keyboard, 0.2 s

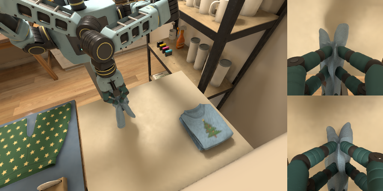R -178 409 410, 0 100 0, 91 0 42, 2, tips 19 -4 131, 19 14 131, -19 19 129, -19 0 130. L -134 409 318, 0 100 0, -91 0 -42, 2, tips 19 8 130, 19 -10 131, -19 -12 132, -19 6 131. Base. Camera 643, -6 78 62, 100 7 0

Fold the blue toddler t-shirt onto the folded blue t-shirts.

R> a1 r2 q4 x2 L> d5 r2 w4 q4 x2
